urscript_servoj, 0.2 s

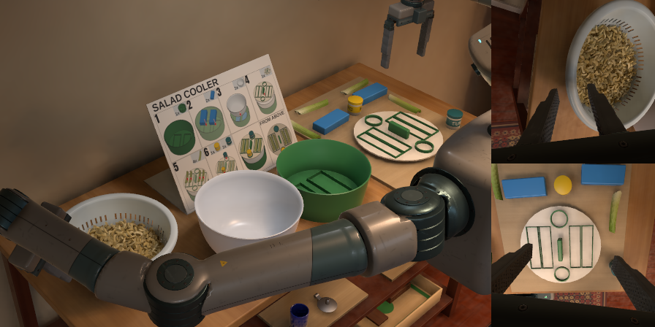R joints 111 61 -97 91 -80 100 -140, 618 -459 250, 0 0 -100, -17 -99 0, 128. L joints 79 72 -69 57 109 -93 7, 613 643 151, 16 -44 -88, 30 -83 47, 46. Torso joints 672. Base. Camera -384 1095 1172, 59 -55 -59, -68 -74 2
servoj([1.9317, 1.0643, -1.6907, 1.5910, -1.4042, 1.7482, -2.4412]) # right
rq_move(0) # right
servoj([1.3867, 1.2482, -1.2011, 1.0016, 1.9064, -1.6305, 0.1266]) # left
rq_move(163) # left
set_torso([0.672])
set_base([0.000, 0.000, 0.0000])

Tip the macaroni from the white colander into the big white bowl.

servoj([1.3104, 1.2460, -1.1987, 1.0515, 1.9231, -1.5462, 0.1433]) # left
set_base([0.000, 0.000, 0.0001])
